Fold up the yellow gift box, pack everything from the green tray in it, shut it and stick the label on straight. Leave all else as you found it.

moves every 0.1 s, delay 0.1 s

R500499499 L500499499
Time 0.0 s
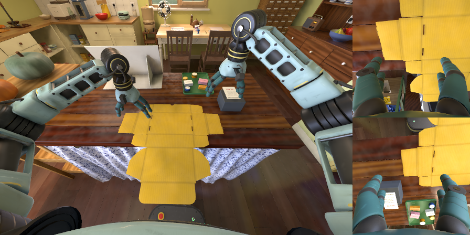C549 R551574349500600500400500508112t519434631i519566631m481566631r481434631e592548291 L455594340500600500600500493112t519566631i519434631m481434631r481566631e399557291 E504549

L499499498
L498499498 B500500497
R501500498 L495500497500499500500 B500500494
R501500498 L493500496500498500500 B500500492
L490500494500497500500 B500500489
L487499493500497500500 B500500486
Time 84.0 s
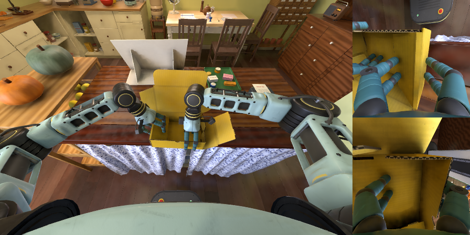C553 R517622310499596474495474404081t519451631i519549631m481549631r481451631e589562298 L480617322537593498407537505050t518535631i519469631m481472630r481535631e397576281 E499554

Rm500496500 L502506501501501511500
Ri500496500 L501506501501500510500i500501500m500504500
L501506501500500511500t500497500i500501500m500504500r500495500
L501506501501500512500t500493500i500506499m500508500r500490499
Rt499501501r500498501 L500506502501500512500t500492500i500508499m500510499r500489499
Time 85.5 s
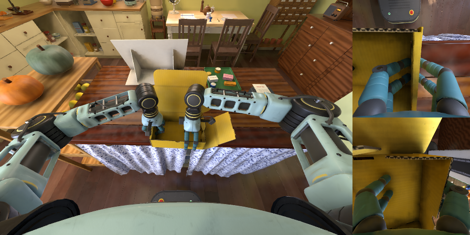C553 R517622311499597474494474404081t519451631i519548631m481549631r481451631e589562298 L477621322500600500400500505005t518515628i519494626m481494627r481514628e408574290 E499554

L498504502500500488500i500512494m500515493r500483494
Rt499502501m500495501 Lt500490497i500514493m500518491
Rr500500501 Lt500490496i500516491m500519489r500483493
Li500518490m500521488r500482492
Lt500489495i500519488m500522487r500481491
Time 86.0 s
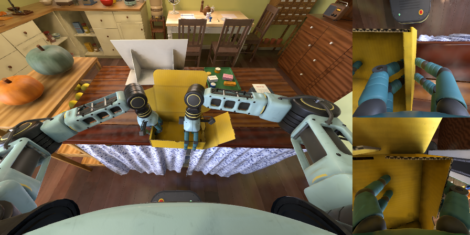C553 R517622311498596474494474404081t519451631i519548631m481548631r481451631e589563298 L476621322514599500401514505004t518512628i519492627m481492629r481512628e402575286 E499554

Lr500480491
L500505502499501494500t500488495i500520488m500523486r500479490
Rr500501500 L499505501499501488500t500490496i500517490m500520488r500483492
Rt499503500i500496500 L498505501499500483500t500493498i500513493m500516492r500487495
Rm500495500 L498506501499500481500t500495499i500511494m500514493r500490497
Rr500501501 L498506502499500480500t500497500i500510495m500512494r500492498
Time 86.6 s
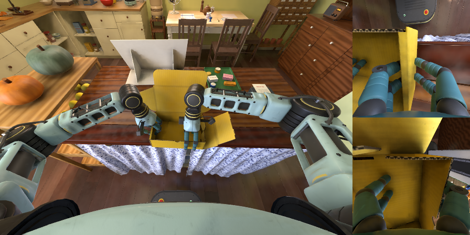C553 R517622311498597474494474404081t519451631i519548631m481548631r481451631e589562298 L476621322525597499403525505004t518512628i519492627m481492629r481512628e398575282 E499554

Ri500496501 L499507502499501480500t500498500i500510495m500512494r500494499
Ri500496501 L499510502499500484500t500499500i500510495m500512494r500496499e486501482
Rt500503501r500502501 L500512501500500489500i500511494m500512494r500497500
L501514501t500500501m500512495r500498501
L501516501t500499500i500508497r500496500
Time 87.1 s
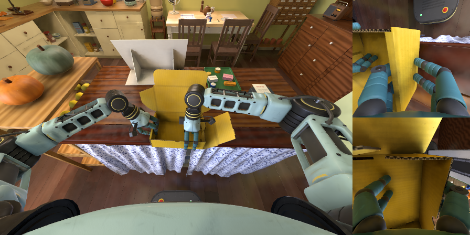C553 R517622311498597474494474404080t518452631i519548631m481547631r481451631e589563298 L475622322548588498412548505007t518512628i519489628m481489630r481511627e391576274 E499554

Rm500497501r500502502 L502517502i500507497r500495499
Rr500503502 L501516502m500512495r500495499
L502516501
hold
Rt500502501 Lr500497500
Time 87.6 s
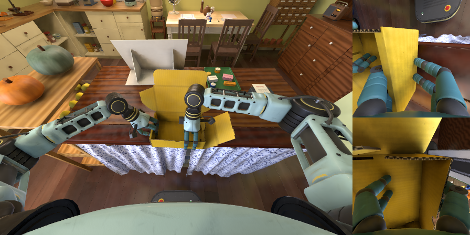C553 R517622311498597474494474404078t518453631i519547631m481547631r481450631e589563299 L475624323549587499413549505008t518512628i519488628m481488630r481510626e391576274 E499554

hold
Rt500501501i500498501r500504502
Rr500505501
Rm500498500
hold
Rt501500500i500497500
R501509500m500498501r500506501 Lt500498500i500510497m500514494r500495500
R501492500 L502512502t500490496i500522489m500526486r500483493
R501470500 L502510502t500481490i500533478m500537474r500472483
R501449501 L502507501t500481489i500533477m500537473r500471482
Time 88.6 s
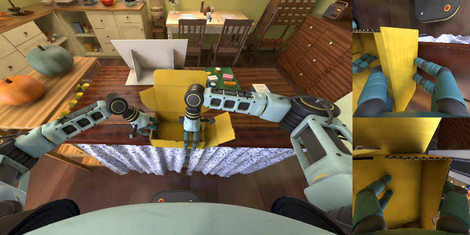C553 R517622311498596473494473404078t519453632i519547631m481547631r481452632e589562299 L475624322549587499413549505007t518511628i519488628m481489629r481510626e391576274 E499554

R501438501t500502500i500499500m500501500r500502500e502472503 L503504501
R508443501499505503500t499503499i500501499m500502499r500502499 L503503500t500483491
R517452503500513506500m500503499 L503503500499501499500
R529462505501522510500t500504500i500502500r500503499 Li500532478r500473484
R537470506502528513500t500504500i500494500m500495500r500504499
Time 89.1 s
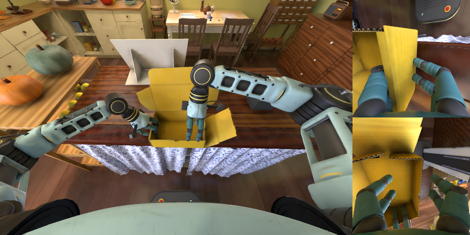C553 R519599310493596471490471405074t519456631i519546631m481548631r481457632e594553296 L475624321549587498413549505004t518510627i519489628m481490629r481508625e391576272 E499554

R542475507503531515500t500517499i500473498m500474498r500524497
R543479507503533515500t500502500i500495500m500495500r500501500
R544482507501533515500t499500500i500498500m500499500r500499500
R545486507499533515500t500493500i500508500m500506500r500489500
R546492506495533515500t500497500r500494500
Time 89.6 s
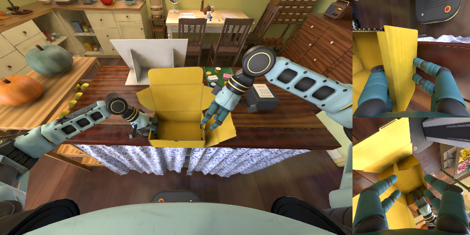C553 R535587314462592486454468417056t518463631i519535631m481538631r481466631e616552276 L475624321549587497413549505004t518510627i519489628m481490629r481509625e391576272 E499554

R548499504491532515500
R549507502486530515500
R549514500483528515500
R549518500480527515500
R549520499479527515500
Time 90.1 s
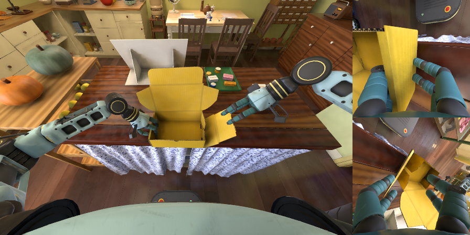C553 R556587316438579498432445452063t518460631i519539631m481540631r481460631e627551251 L475624321549587497413549505004t518510627i519489628m481490629r481509625e391576272 E499554

R546525499479525516500
R542531498481523519500
R528540499485517522500
R512547499491511524500
R496547500496506515500
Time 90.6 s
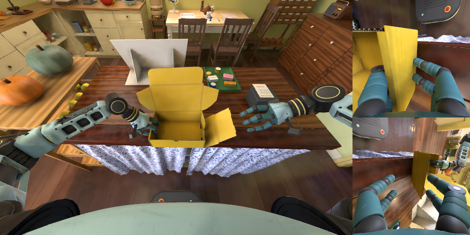C553 R574598316418558503442419497063t518460631i519540631m481540631r481460631e629549240 L475624321549587498413549505004t518510627i519489628m481490629r481509625e391576272 E499554

R486542500498502503500
R481531500499501490500
R480520500499500483500
R480508500500500491500
R479499501501500504500
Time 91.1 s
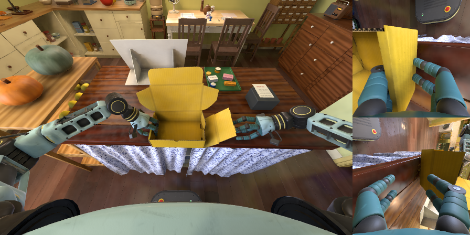C553 R569615316416555504445416503063t518460631i519540631m481540631r481460631e628554245 L475624321549587498413549505004t518510627i519489628m481490629r481509625e390576272 E499554

R478495501501500515500
R477493501501500520500
R469490501501500516500
R459487501501501510500
R451486501e497503513
